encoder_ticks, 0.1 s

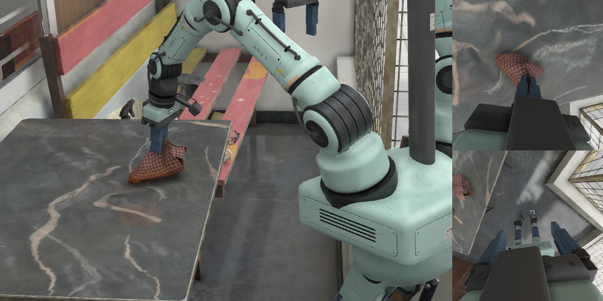R joints -33 16 -6 90 -19 80 31, 363 -74 1102, 0 0 -100, 0 -100 0, 94. L joints -6 41 -16 86 -16 35 27, 513 253 847, 21 4 -98, 39 -92 4, 7. Torso joints 328. Camera -993 1151 1565, 74 -55 -39, -60 -80 -3
1673,2228,1985,3067,1831,2957,2399,94,1985,2511,1862,3026,1866,2450,2350,7,328

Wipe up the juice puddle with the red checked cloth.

1673,2227,1985,3067,1832,2956,2399,94,1941,2543,1869,2979,1832,2378,2341,5,328
